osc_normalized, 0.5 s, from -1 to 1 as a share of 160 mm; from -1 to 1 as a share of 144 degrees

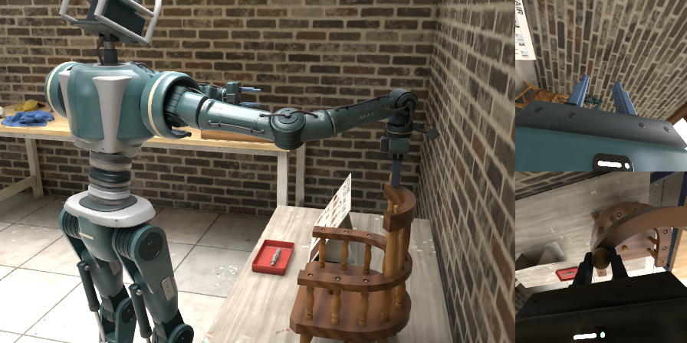R 328 -743 524, 0 0 -100, -93 -36 0, 29. L 659 -71 628, 29 -96 0, 0 0 100, 44. Base. Camera -906 -1137 965, 78 53 -32, 56 -83 0

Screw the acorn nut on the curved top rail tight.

[0.001, 0.001, -0.001, 0.000, 0.000, -0.418, 1.00, 0.000, 0.000, 0.000, 0.000, 0.000, 0.000, 0.20, 0.000, 0.000, 0.000]
